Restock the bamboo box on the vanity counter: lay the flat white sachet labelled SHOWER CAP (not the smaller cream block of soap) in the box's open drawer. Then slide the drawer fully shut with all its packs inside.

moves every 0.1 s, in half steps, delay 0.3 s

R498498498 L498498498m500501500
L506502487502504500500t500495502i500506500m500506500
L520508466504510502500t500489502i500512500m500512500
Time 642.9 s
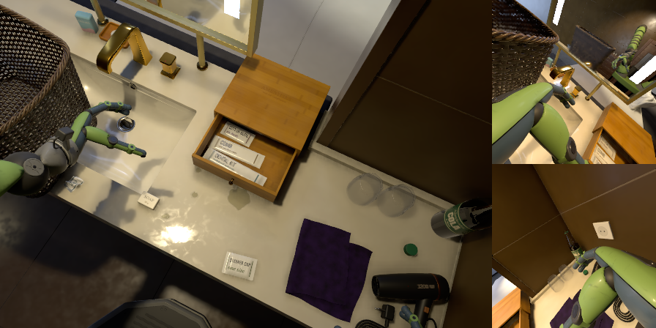C568 R572673236482553583598502520118t515472641i523610644m506610644e513590121 L447682338578558525542482411118t515527641i523390644m506390644e364589244

L538518438506518503500t500489501i500512500m500512500
L553528414507524505500t500492503i500511500m500511500
L565534397509530505500i500505500m500505500
L570536388511534505500t500495500i500500499m501500500
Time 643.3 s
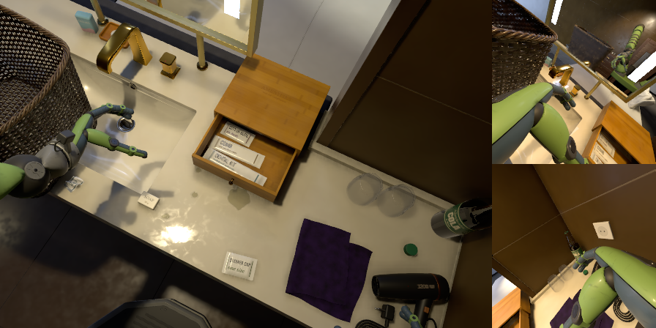C568 R572673236482553583598502520118t515472641i523610644m506610644e513590121 L449682336578558523539483410105t515519643i523399644m506399644e364589244

L575536382511536505500t500491501i500504500m500502500
L575536380512536503500t500504499i500502500m500502500
L577538381511536505500t500504498
L577538383511536505500t500501499
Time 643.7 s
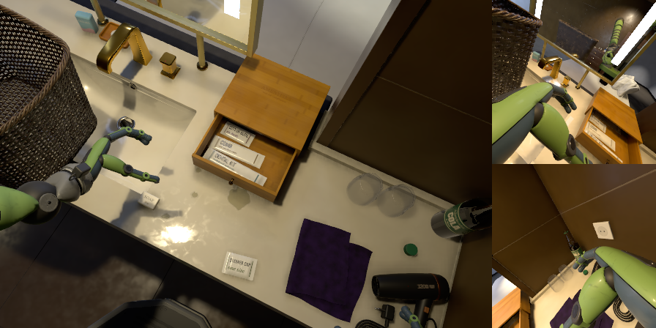C568 R572673236482553583598502520118t515472641i523610644m506610644e513590121 L458688321579559514526489404092t515512645i523405643m507405644e365589244

L577542385511536505500t500494500i500502500m500501500
L579546385511538505500t500487504i500508500m500504500
L578552389511538505500t500499498i500499500m499500500
L580556393511538505500t500502497m500499500
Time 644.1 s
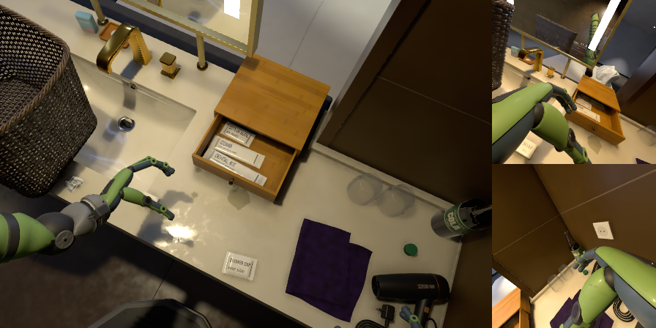C568 R572673236482553583598502520118t515472641i523610644m506610644e513590121 L470694302579561503508495400091t515514645i523408644m506407644e369590247

L581564401513538506500
L582572409513538506500
L576578425511536505500
L565576444510532503500
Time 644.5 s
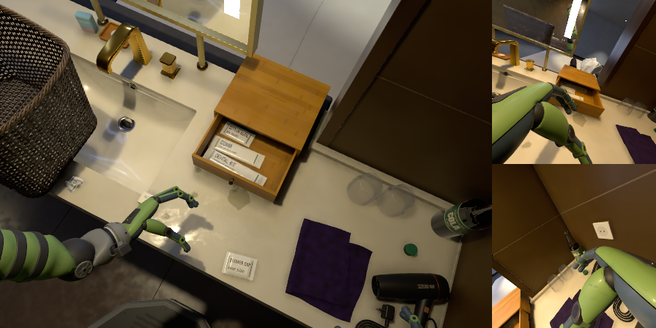C568 R572673236482553583598502520118t515472641i523610644m506610644e513590121 L482702285577564492489501401088t515511644i523408644m506408644e378592254

R498498500 L547564463508524503500
L529542479
L515522490
hold
